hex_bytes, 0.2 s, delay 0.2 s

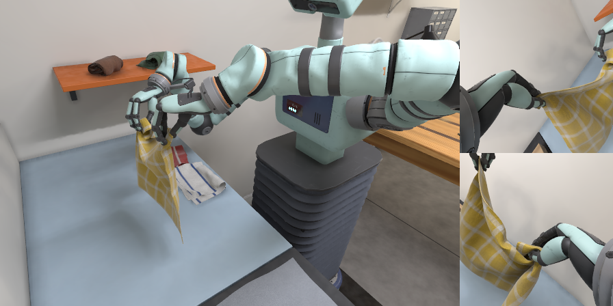R -216 333 639, -5 89 -46, -65 -38 -66, 0, tips 14 36 103, 18 48 105, 3 47 104. L -112 256 455, -37 93 7, 92 35 19, 0, tips 12 -33 106, 17 -42 105, 4 -40 106. Base. Camera 1414, 2 53 85, 100 -3 0

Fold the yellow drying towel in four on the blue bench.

7D77AD89880E8CA856FFF80080080080080080080080080088876B7A07F27DD769FFF800800800800800800800800800800800800
